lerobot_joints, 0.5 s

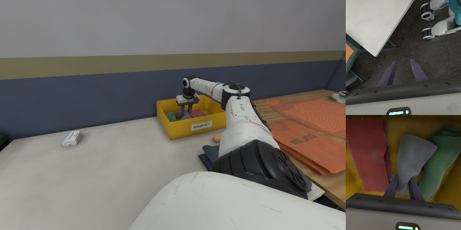R joints -53 93 48 50 89 -74 -167, 341 -808 36, 14 -22 -97, 77 64 -3, 34. L joints 96 72 -58 118 108 -112 -39, 365 315 221, 15 -10 -98, -99 -1 -15, 51. Torso joints 284. Base. Head -66 29. Camera 107 -83 460, 36 -80 -48, -91 -41 0
{"right_j1.pos": -52.6, "right_j2.pos": 92.8, "right_j3.pos": 48.4, "right_j4.pos": 49.5, "right_j5.pos": 89.1, "right_j6.pos": -73.7, "right_j7.pos": -167.4, "right_grip.pos": 26, "left_j1.pos": 96.3, "left_j2.pos": 71.9, "left_j3.pos": -58.0, "left_j4.pos": 118.0, "left_j5.pos": 108.4, "left_j6.pos": -112.0, "left_j7.pos": -38.6, "left_grip.pos": 40, "t1.pos": 283.8, "forward.pos": 0.0, "left.pos": 0.0, "turn_left.pos": 0.0, "pan.pos": -65.9, "tilt.pos": 28.6}

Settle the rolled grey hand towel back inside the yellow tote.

{"right_j1.pos": -52.6, "right_j2.pos": 93.2, "right_j3.pos": 48.3, "right_j4.pos": 49.1, "right_j5.pos": 89.4, "right_j6.pos": -73.8, "right_j7.pos": -167.5, "right_grip.pos": 43, "left_j1.pos": 96.3, "left_j2.pos": 71.9, "left_j3.pos": -58.0, "left_j4.pos": 118.0, "left_j5.pos": 108.4, "left_j6.pos": -112.0, "left_j7.pos": -38.6, "left_grip.pos": 40, "t1.pos": 283.9, "forward.pos": 0.0, "left.pos": 0.0, "turn_left.pos": 0.0, "pan.pos": -65.9, "tilt.pos": 28.6}
